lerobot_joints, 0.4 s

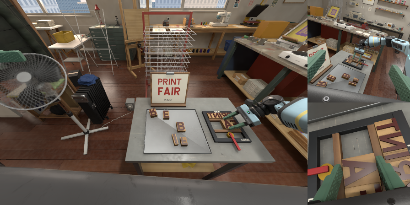R joints 90 59 -103 60 -39 75 -109, 487 -412 35, -4 68 -74, 100 6 0, 58. L joints 38 46 41 132 -53 83 -6, 275 291 456, 36 -93 -7, -93 -36 -1, 110. Torso joints 495. Base. Camera 124 5 542, 71 4 -71, 6 -100 0
{"right_j1.pos": 90.5, "right_j2.pos": 59.1, "right_j3.pos": -103.2, "right_j4.pos": 59.6, "right_j5.pos": -38.8, "right_j6.pos": 75.0, "right_j7.pos": -109.1, "right_grip.pos": 53, "left_j1.pos": 37.6, "left_j2.pos": 45.9, "left_j3.pos": 41.1, "left_j4.pos": 132.4, "left_j5.pos": -53.4, "left_j6.pos": 82.6, "left_j7.pos": -6.5, "left_grip.pos": 100, "t1.pos": 495.4, "forward.pos": 0.0, "left.pos": 0.0, "turn_left.pos": 0.0}

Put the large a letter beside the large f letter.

{"right_j1.pos": 90.4, "right_j2.pos": 59.0, "right_j3.pos": -103.3, "right_j4.pos": 59.8, "right_j5.pos": -39.2, "right_j6.pos": 74.4, "right_j7.pos": -109.0, "right_grip.pos": 62, "left_j1.pos": 37.6, "left_j2.pos": 45.9, "left_j3.pos": 41.1, "left_j4.pos": 132.4, "left_j5.pos": -53.4, "left_j6.pos": 82.6, "left_j7.pos": -6.5, "left_grip.pos": 100, "t1.pos": 495.4, "forward.pos": 0.0, "left.pos": -0.2, "turn_left.pos": 0.0}
